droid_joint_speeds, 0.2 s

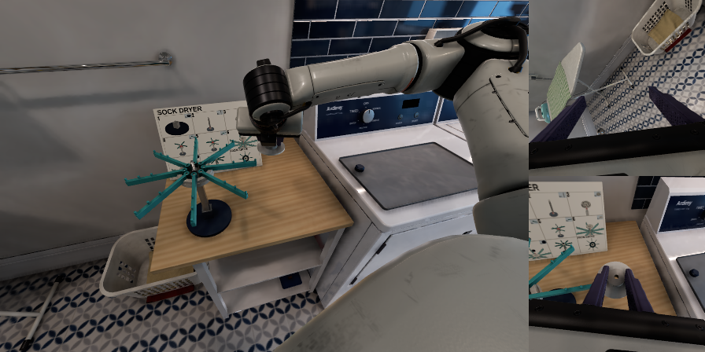R joints 116 49 -109 120 -118 94 105, 527 -300 202, 56 -41 -72, -59 -81 0, 32. L joints -17 54 60 129 -118 97 -50, 382 538 209, 68 20 -71, -51 -56 -65, 128. Torso joints 403. Base. Camera 142 -44 483, 64 -39 -67, -52 -85 0

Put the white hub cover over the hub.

[-0.05, -0.51, 0.12, -0.14, 0.05, -0.34, -0.29, 0.99, 0.00, 0.00, 0.00, 0.00, 0.00, 0.00, 0.01, 0.00, -0.001, 0.000, 0.000, 0.00]
